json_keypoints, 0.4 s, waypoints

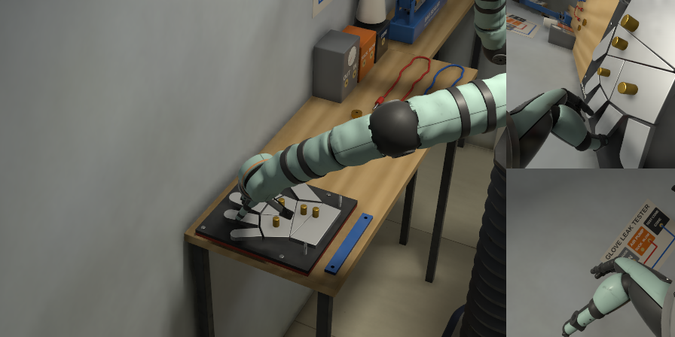R 480 -72 482, 59 79 17, 81 -59 -5, 81, tips 13 -10 103, 18 89 104, 3 89 105. L 601 398 47, 42 12 -90, -29 96 0, 25, tips 13 -13 105, 13 -65 105, 5 -37 63. Base. Camera -44 1471 1096, 40 -69 -60, -87 -49 -2
{"right": {"points": [410.0, -167.6, 461.7, 439.5, -42.8, 484.0, 520.9, -101.9, 479.3], "thumb": [12.6, -10.2, 103.3], "index": [17.8, 89.0, 104.3], "middle": [3.4, 89.5, 105.3]}, "left": {"points": [550.7, 383.4, 154.6, 594.6, 419.8, 46.7, 607.5, 376.9, 46.7], "thumb": [12.5, -13.3, 104.7], "index": [12.7, -64.9, 105.1], "middle": [5.1, -36.6, 62.8]}, "base": [0.0, 0.0, 0.000]}

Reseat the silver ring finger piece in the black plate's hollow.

{"right": {"points": [409.9, -167.3, 461.7, 439.5, -42.6, 484.1, 520.8, -101.6, 479.3]}, "left": {"points": [547.0, 384.4, 140.6, 591.1, 420.4, 32.6, 603.6, 377.1, 32.7], "thumb": [12.9, -13.1, 104.7], "index": [12.7, -65.1, 105.1], "middle": [5.2, -36.6, 63.0]}, "base": [0.0, 0.1, 0.000]}
